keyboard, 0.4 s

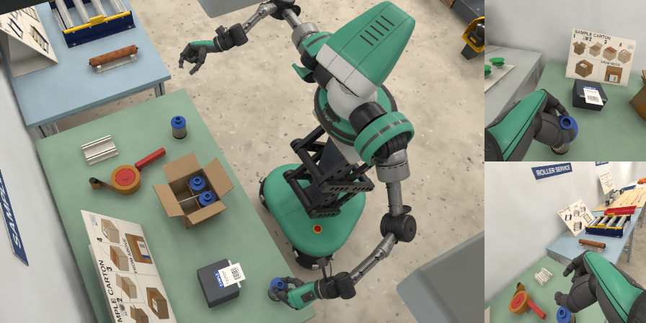R -144 1258 1148, -49 58 -65, -80 1 60, 20, tips 15 22 124, 15 71 125, 7 44 75, -10 40 66, -21 39 60. L 190 1473 421, -50 70 51, 72 1 69, 13, tips 15 -26 125, 15 -65 126, 7 -43 74, -10 -40 66, -21 -39 60. Base. Camera 1577, 4 86 51, 100 -5 0

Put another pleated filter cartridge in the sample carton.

L> r5 x13 thumb 1 -13 -5 index 2 12 -5 middle 0 0 -3 ring 0 0 -4 little 1 0 -3
